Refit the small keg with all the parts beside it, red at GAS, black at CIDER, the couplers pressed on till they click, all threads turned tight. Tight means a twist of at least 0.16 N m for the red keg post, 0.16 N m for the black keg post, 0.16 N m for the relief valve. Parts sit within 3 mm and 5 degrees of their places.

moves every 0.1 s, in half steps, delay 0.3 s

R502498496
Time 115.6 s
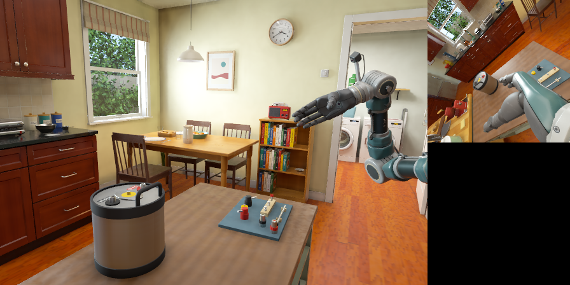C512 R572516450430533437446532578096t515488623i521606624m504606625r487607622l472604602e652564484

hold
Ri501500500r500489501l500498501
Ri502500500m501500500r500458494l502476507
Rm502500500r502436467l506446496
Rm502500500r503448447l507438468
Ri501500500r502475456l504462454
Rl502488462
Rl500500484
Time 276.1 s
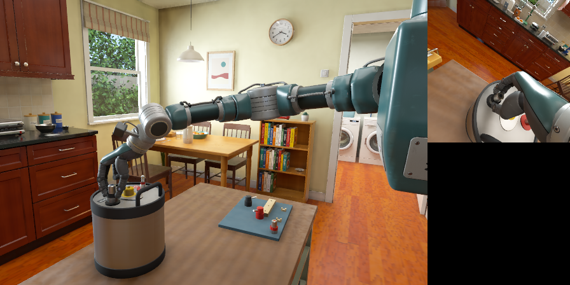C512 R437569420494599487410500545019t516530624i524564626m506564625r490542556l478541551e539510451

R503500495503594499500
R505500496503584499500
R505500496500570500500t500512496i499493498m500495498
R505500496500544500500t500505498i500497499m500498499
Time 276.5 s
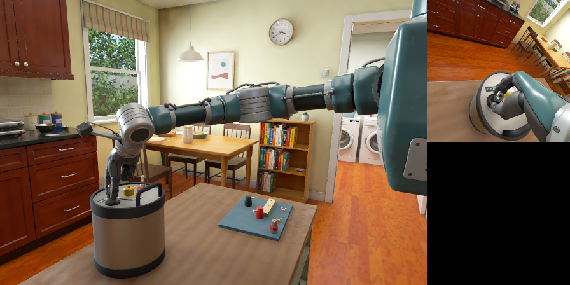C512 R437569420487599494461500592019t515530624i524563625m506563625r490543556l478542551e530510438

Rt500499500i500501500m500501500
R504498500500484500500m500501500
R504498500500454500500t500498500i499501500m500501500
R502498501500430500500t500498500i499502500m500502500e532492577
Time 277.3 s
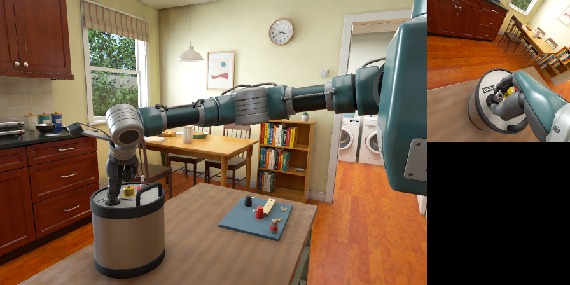C512 R437569420487599496466500594024t515527624i524566626m506566625r490543556l478542551e526511432

R499498497499406502500r500498504l500499503
R498498499499414502500r500497504l501498505e524494529
R498498499499424502500r500498504l500499504
R497496498501430503500
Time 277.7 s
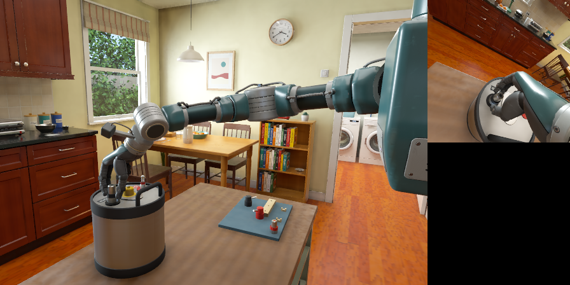C512 R438570420494599488413501549028t515525624i524568626m506568625r490542559l478540554e537510447

R498498499499432502500
R498498499499434502500r500500502l501500501
R499500497501434503500l501500501
R500500496502434501500r500501501
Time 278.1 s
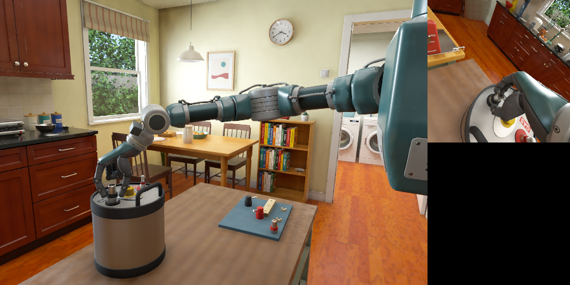C512 R437569420501599487400501495028t515525624i524568626m506568625r490539564l478539558e540510451

R500500496502442501500t500503500i500496500m500497500r500501501
R501500494500468500500t500505500i500494500m500495500
Ri500494500m500495500
Rt500504500i500494500m500495500
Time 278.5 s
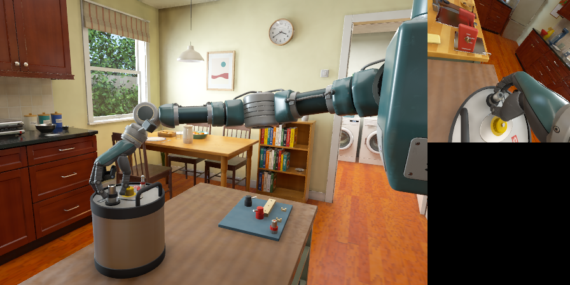C512 R437569420507599488414500449028t515525624i524568626m506568625r490540565l479539559e536515445

Rt500501500i499498500m500499500
R503498499502500501500t500506498i499495498m500497498r500500499l500500499
Rt501511497i498493497m500494497r500500497l500500497
R503498499500506500500t501514496i499491497m500493497
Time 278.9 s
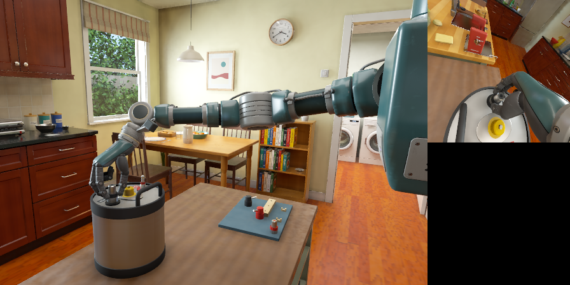C512 R437570420509599488419500442020t515529625i525564626m506564626r490540566l479539559e532515440

R503496499500528500500r500500497e521494527
R504496500500552500500m499493497r500500497l501501498
R506496499500562500500l501501498
R506496499500566500500i498491497r499500497l501501498
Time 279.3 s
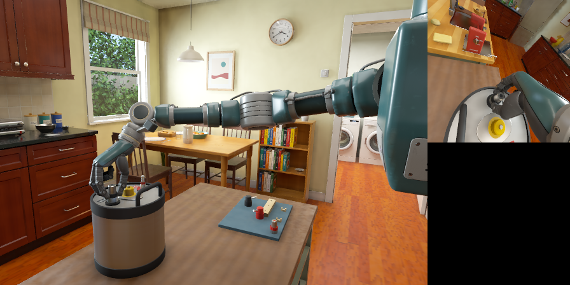C512 R437570420508599488416500445018t515530624i524563626m507563625r491540563l479539557e533515441

R504496498500568500500r499500497l500500498e512482519
R505496496500572500500e506500506
R504496498500574500500r500501497l500500498
R505496496500580500500
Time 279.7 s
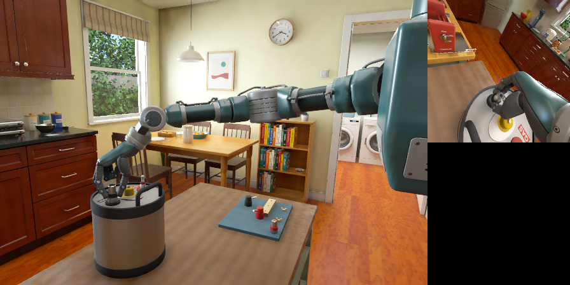C512 R437570420502599486401501488018t515531624i525563626m506564625r490540560l479540554e539512451

R505496496501588498500
R505498496501594498500r500501499l500501499
R505498496502594501500e452502437
R503498495502594501500
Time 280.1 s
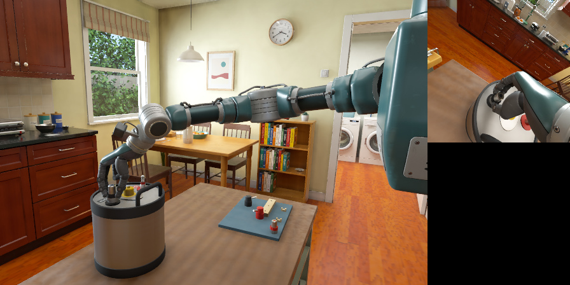C512 R437570420494599487410501545018t515530624i525563626m506563625r490541557l479540552e539511450

R502498497501594498500m500494498r500502499l500501499
R503498495499586497500
R505498496501570498500t502512497i498493498
R505498496500544500500t501506499i499497499m500498499r500499500
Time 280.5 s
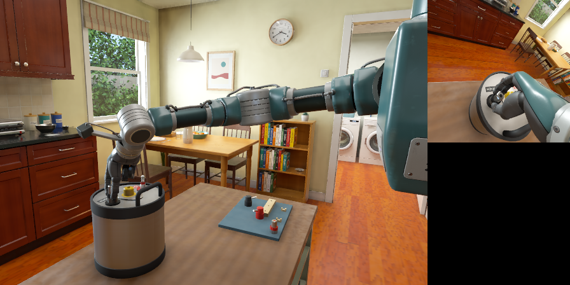C512 R437570420487599495461500592018t515530624i525562625m506563625r490542556l478541551e530512438

R506498499500516500500t500499500i500501500m500500499l500499501
R506498499500482500500m500501500e504494519
R504498500502454501500t500498500i500501500m500502500
R503498502500432500500t500498500i500501500m500502500
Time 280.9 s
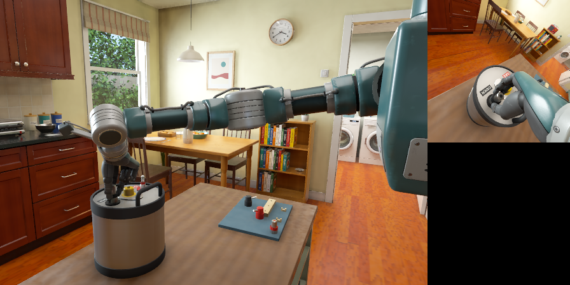C512 R437569419486599500504500600019t515529624i524563626m506563625r490542556l478542551e523513421

R502498501500416500500t500497500i500502500m500503500
R500498500500408500500i500502500m500502500e548496582
R500498500500406500500t500499500
R498498499499404502500i500502500r500499502l501500501e546496562
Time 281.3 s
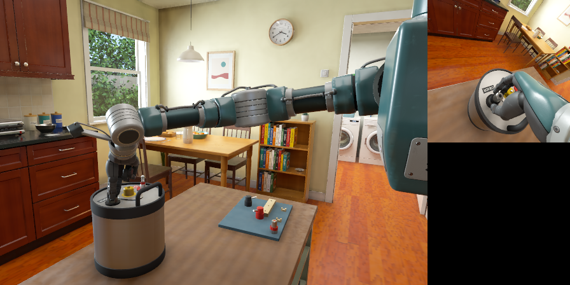C512 R437569420487599496466500594024t515527624i525565626m506565625r490542556l478541552e527512431

R499500497499404502500i499502500r500499504l501498503
R499498497499412502500m500501501l501498505e526496530
R498498499499424502500r500499506l500500504
R497496498501430503500l500500503
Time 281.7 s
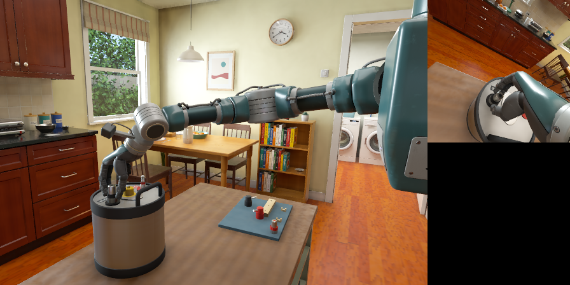C512 R437570420494599488413501549027t515525624i525567626m506567625r490541557l478541552e537512447

R498498499499430502500r500500504
R498498499500430500500r500500502l500500502
R499500497502432501500r500500502
R500500496502434501500
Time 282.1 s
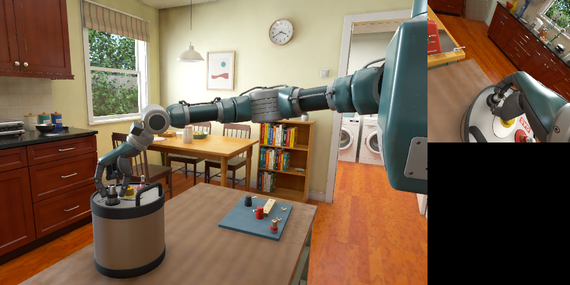C512 R437569420501599487400500494028t515525624i524569626m506568626r491540563l478540557e540512451

R500500496499446502500t500505500i500494500m500495500l501499501
R501500494499472502500m500494500l501499501
R505500496t500505500i500493500m500494500
Rt500499500i500493500m500494500
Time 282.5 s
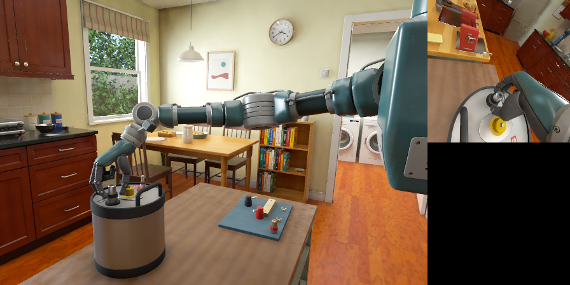C512 R437569420508599488415500447028t515525624i524568626m506568626r491540566l478540559e535516444

Rt501504499i499496499m500497499
Rt501509497i499493497m500494496r499501498l500500498
Rt502516496i498492497m500493496r500500497
R504498500503510499500l501500497
